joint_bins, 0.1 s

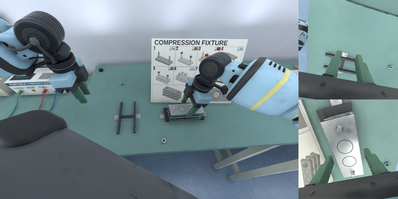R joints 112 13 -87 80 92 -85 -52, 526 7 71, -8 14 -99, -87 -49 0, 68. L joints 107 83 -64 135 -80 102 -8, 341 361 167, 0 0 -100, 86 50 0, 31. Torso joints 393. Base. Head 25 50. Camera 189 33 472, 59 27 -76, 42 -91 0

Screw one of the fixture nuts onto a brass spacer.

131 138 130 142 129 124 133 157 126 114 126 133 124 127 161 72 128 128 128 128 128 128
